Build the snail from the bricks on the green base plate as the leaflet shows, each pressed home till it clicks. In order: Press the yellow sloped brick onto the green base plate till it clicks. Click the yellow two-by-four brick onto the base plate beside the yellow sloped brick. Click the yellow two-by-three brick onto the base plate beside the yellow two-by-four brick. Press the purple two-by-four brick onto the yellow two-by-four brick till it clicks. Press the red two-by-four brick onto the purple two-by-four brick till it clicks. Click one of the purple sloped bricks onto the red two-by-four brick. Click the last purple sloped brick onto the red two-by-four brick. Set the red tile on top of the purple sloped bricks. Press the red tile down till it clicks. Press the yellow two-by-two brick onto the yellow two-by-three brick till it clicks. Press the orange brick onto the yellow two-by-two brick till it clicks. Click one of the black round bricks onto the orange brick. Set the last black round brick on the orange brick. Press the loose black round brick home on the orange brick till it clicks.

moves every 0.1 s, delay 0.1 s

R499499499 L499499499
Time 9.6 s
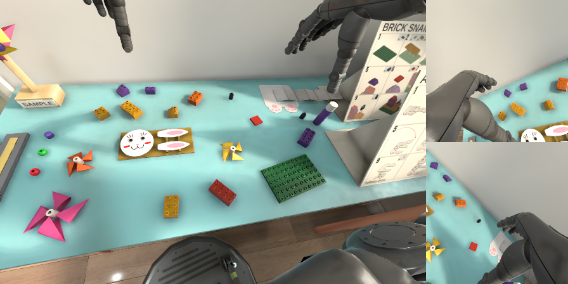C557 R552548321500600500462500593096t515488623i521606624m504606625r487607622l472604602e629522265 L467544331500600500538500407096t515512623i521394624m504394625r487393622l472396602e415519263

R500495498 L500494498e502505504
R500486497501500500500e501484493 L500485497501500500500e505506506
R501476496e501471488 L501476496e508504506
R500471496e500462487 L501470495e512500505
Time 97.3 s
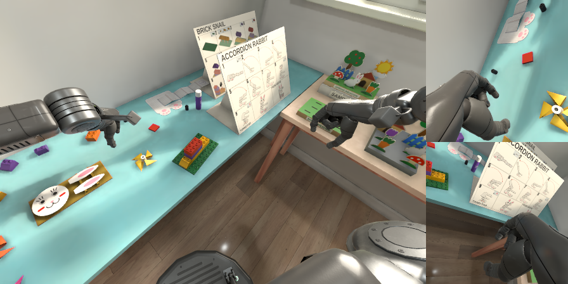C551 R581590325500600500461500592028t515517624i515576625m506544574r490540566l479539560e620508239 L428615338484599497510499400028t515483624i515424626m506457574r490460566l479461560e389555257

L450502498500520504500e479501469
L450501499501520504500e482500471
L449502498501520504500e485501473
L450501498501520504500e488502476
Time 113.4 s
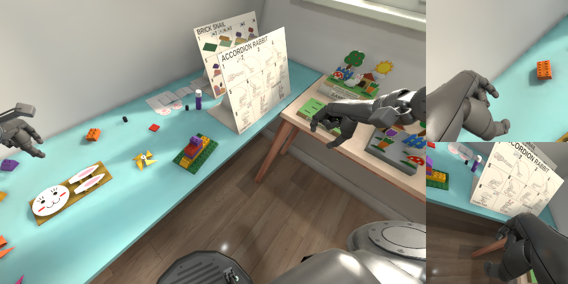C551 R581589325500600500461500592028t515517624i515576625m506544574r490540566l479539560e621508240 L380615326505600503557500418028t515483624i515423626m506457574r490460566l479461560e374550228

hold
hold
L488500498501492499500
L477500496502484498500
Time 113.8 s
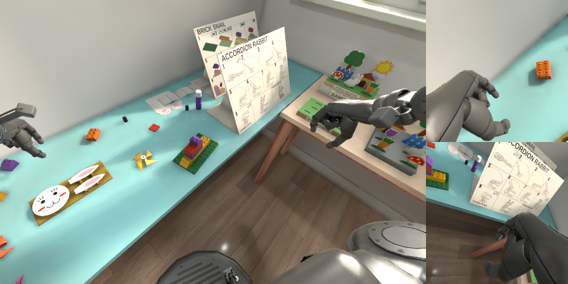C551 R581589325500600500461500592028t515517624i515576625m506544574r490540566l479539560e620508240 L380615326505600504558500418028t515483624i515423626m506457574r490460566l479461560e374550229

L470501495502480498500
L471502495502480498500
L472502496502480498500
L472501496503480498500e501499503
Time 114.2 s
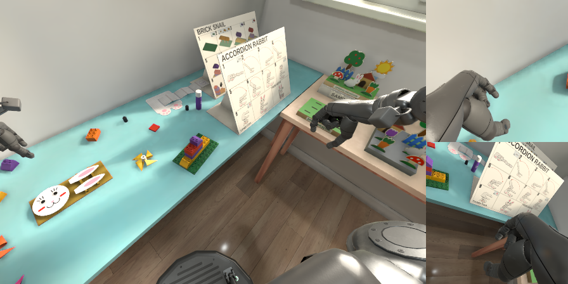C551 R581589325500600500461500592028t515517624i515576625m506544574r490540566l479539560e621508240 L369616324507599508577500437028t515483624i515423626m506457574r490460566l479461560e374551228

L472501496503480499500
L472501495503481499500
L472504495502481499500
L472503496502480499500
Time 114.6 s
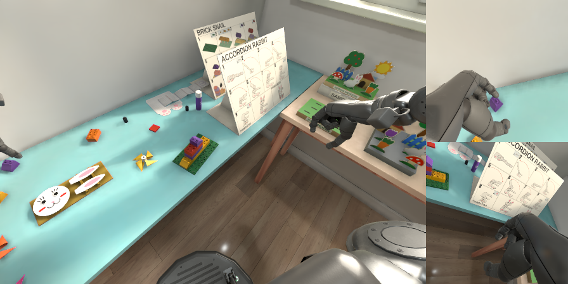C551 R581590326500600500461500592028t515517624i515576625m506544574r490540566l479539560e620507240 L358617323506599514592500460028t515483624i515423626m506457574r490460566l479461560e374552229

L473506496502481500500
L475508496503483500500
L481511497502487500500
L488512498501491500500
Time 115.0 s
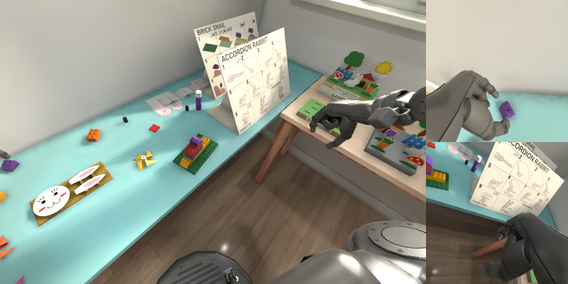C551 R581590326500600500461500592028t515517624i515576625m506544574r490540566l479539560e621507240 L347620322503598518599500484028t515483624i515423626m506457574r490460566l479461560e375554231

L494507499501495500500
hold
L500499500
hold
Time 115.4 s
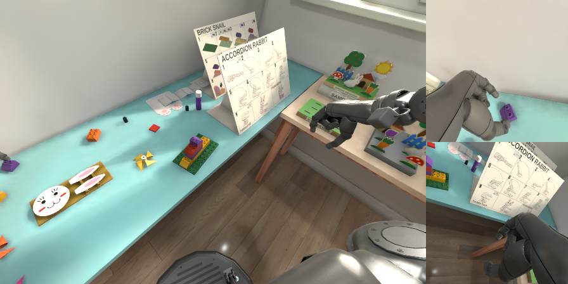C551 R581590326500600500461500592028t515517624i515576625m506544574r490540566l479539560e621507240 L344623322502598519600500491028t515483624i515423626m506457574r490460566l479461560e375556233

hold
L500506500
L500512501
L500517501499500500500e502504506
L501518500
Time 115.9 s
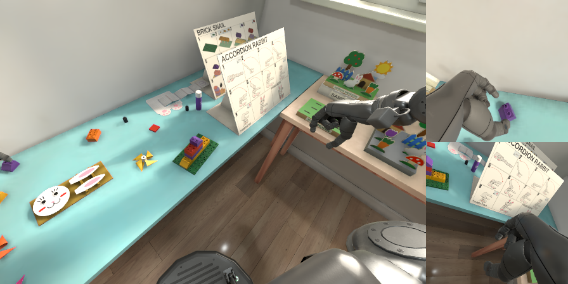C551 R581590326500600500461500592028t515517624i515576625m506544574r490540566l479539560e620507240 L344626322502598519600500490028t515483624i515423626m506457574r490460566l479461560e375557234

L500517500
L500514499
L500508499
hold
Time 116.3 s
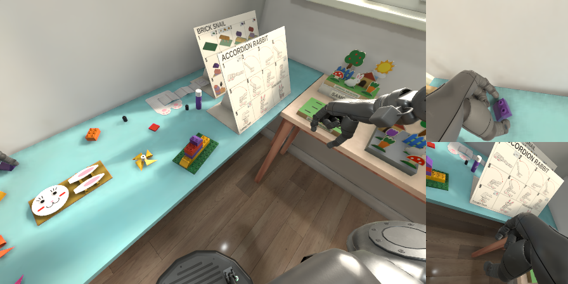C551 R581589325500600500461500592028t515517624i515576625m506544574r490540566l479539560e621508239 L345632321502598518600500491028t515483624i515423626m506457574r490460566l479461560e376559235

hold
Lt500498501i500504500
Lt500495501i500506500
Lt500495500i500506500
Lt500495500i500506500
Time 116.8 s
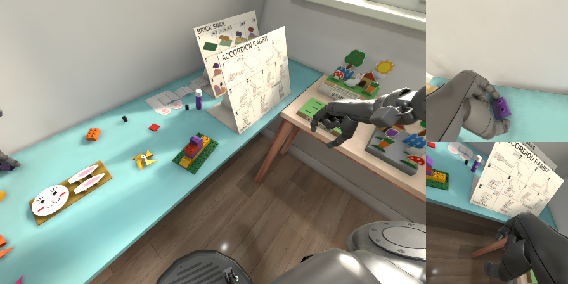C551 R581589325500600500461500592028t515517624i515576625m506544574r490540566l479539560e621508239 L345633322502598519600500491025t515481625i515426626m506457574r490460566l479461560e376559235

Lt500495500i500506500
Lt500496500i500506500
Lt500495500i500504500
Lt500494498i501507498r500500499
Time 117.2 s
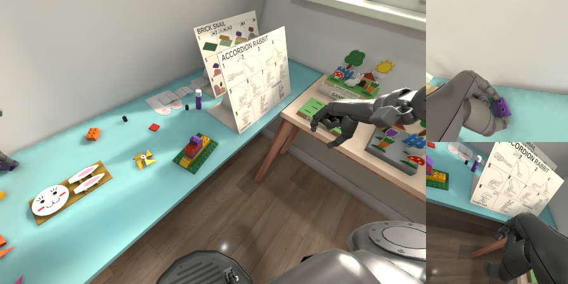C551 R581589325500600500461500592028t515517624i515576625m506544574r490540566l479539560e621508239 L345633322502598519600500490017t515476625i515432626m506457574r490460566l479461560e376559235

Lt501487497i502513496m500500497r500500497l500500498
Lt501482495i503518494l501500497
L500498500m500500497r500500497
L500491500t501482495i502517495m500500497r500500497l501499497
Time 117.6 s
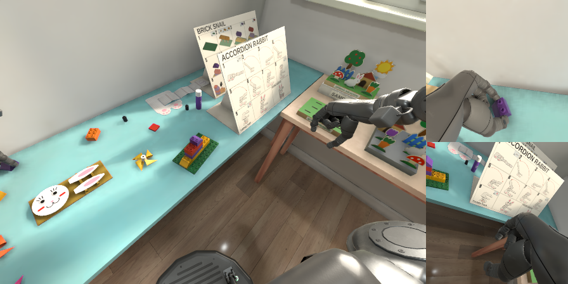C551 R581589325500600500461500592028t515517624i515576625m506544574r490540566l479539560e621508239 L345633322502598519600500490015t515475624i516434625m507457571r490460564l479461557e376559235

L503483499500501501500m500500497r500500497
L514476497498502501500t502482495m500500497r500500497l500500498
L527473494496503501500m500500497r500500497l500500498
L539476492495505500500e499482496
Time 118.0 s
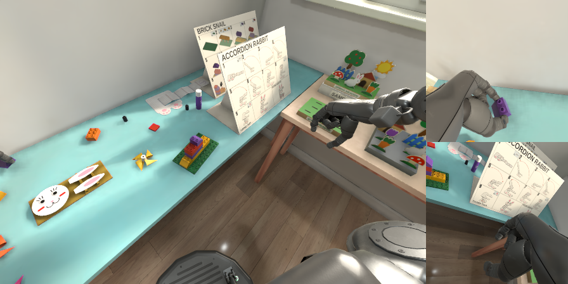C551 R581589325500600500461500592028t515517624i515576625m506544574r490540566l479539560e621508239 L348626321501599517599501489015t515475624i515434625m507457568r490460560l479460555e376557234

L546480491494506501500m500500497r500499497l500499498e500484498
L549484491493506501500e501487500
L550487491493506501500e502491504
L546488492493506501500m500499498r499499499l500499499e503491506
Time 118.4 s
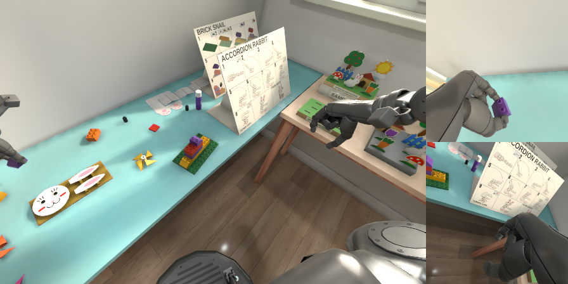C551 R581590325500600500461500592028t515517624i515576625m506544574r490540566l479539560e620507240 L366619317501600509598501481015t515475624i515434625m507457565r491459557l479460552e375551233

L542490492494506501500e504492508
L533492493495504500500
L523494496497503500500m500499499r500498499l500499499
L512497498498502500500
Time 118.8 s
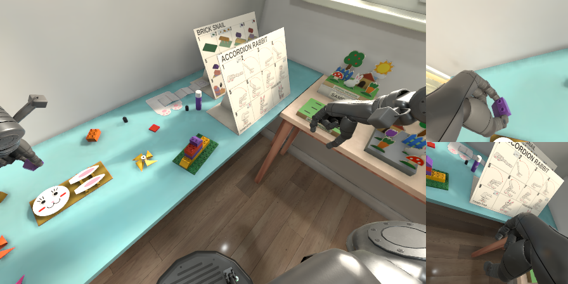C551 R581590326500600500461500592028t515517624i515576625m506544574r490540566l479539560e620507240 L381615314500600502597501474015t515475624i515434625m507456563r490459557l478459552e376548235

L504499499
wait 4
L499500499
hold
hold
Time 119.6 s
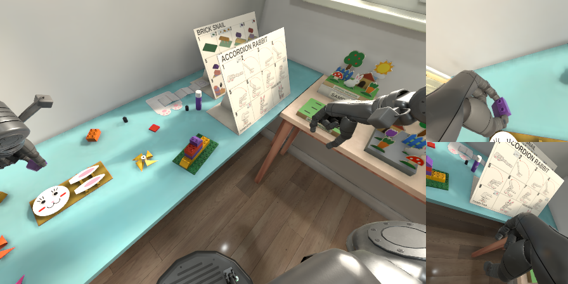C551 R581590325500600500461500592028t515517624i515576625m506544574r490540566l479539560e620507240 L383615314500600500596501473016t515475624i515434625m507455562r490457556l478458551e377548236

hold
B500497499
B500488497
B500476493
B499463490
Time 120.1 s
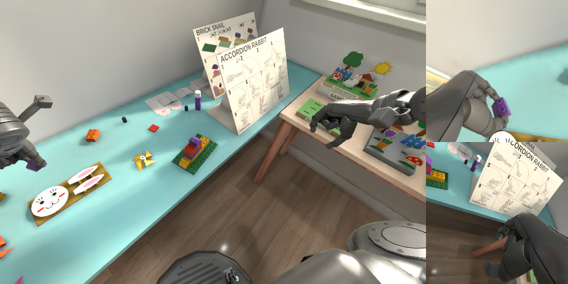C551 R582589326500600500461500592028t515517624i515576625m506544574r490540566l479539560e622507240 L384616314500600501596500473016t515475624i515434625m507455562r490457556l478458551e378548237

B499453487
B499445484
B498441483
B498439483
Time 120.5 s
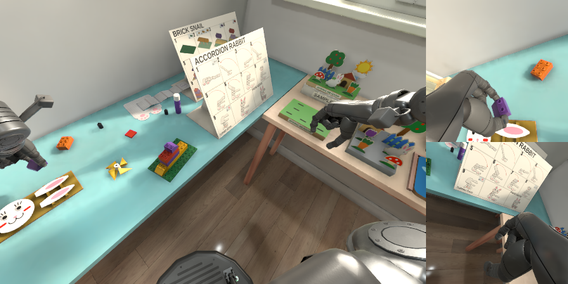C551 R582590326500600500461500592028t515517624i515576625m506544574r490540566l479539560e621508240 L384615314500600500596501473016t515475624i515434625m507455562r490457556l478458551e377548237

B499443484
B499446484
B499454486
B499463489
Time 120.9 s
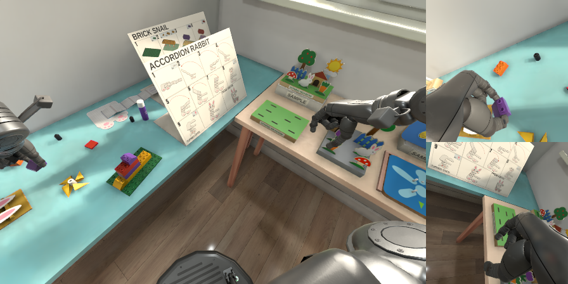C551 R581590325500600500461500592028t515517624i515576625m506544574r490540566l479539560e620507240 L383615314499600500596501473016t515475624i515434625m507455562r490457556l478458551e376548236

B499474493
B500488497
hold
hold
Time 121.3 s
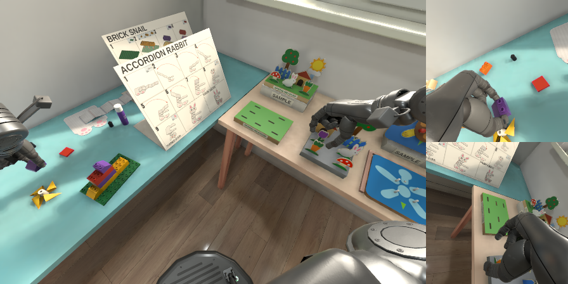C551 R580590325499600500461500592028t515517624i515576625m506544574r490540566l479539560e618507239 L382615314499600500596501473016t515475624i515434625m507455562r490457556l478458551e375548235

hold
hold
hold
Lt500483496i503518495
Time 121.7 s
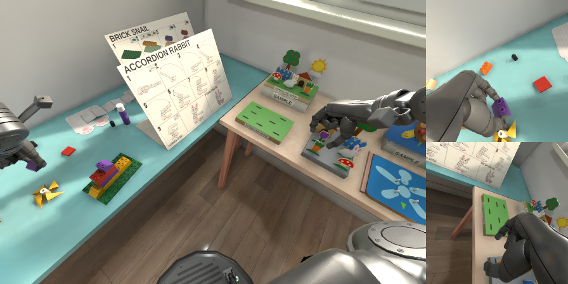C551 R581590325500600500461500592028t515517624i515576625m506544574r490540566l479539560e621507240 L384615314500600500596500473016t515475624i515434625m507455562r490457556l478458551e377548236

hold
hold
hold
hold
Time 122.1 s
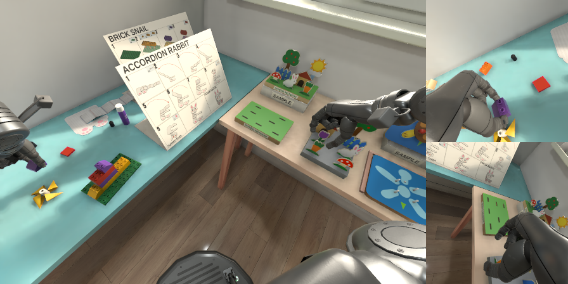C551 R581590325500600500461500592028t515517624i515576625m506544574r490540566l479539560e620508240 L383615314499600500596501473016t514475624i515434626m507455562r490457556l478458551e377548236

L508497498501501500500
L519494496502502499500
L532491494504504498500t502482495
L541489492505505498500
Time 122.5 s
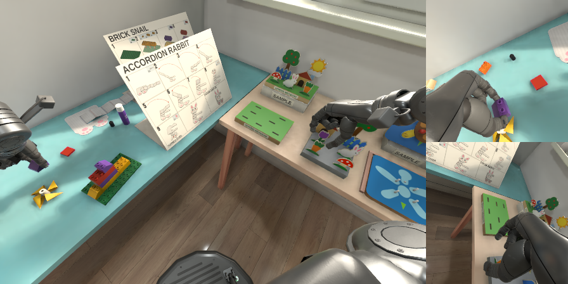C551 R581590325500600500461500592028t515517624i515576625m506544574r490540566l479539560e620507240 L387614313500600502596501472016t514475624i515434626m507455562r490457556l478458551e377548236

L548488490506506498500e502494503
L551487490506506498500e504494508
L548489491506506497500e505494509
L542492492505506497500
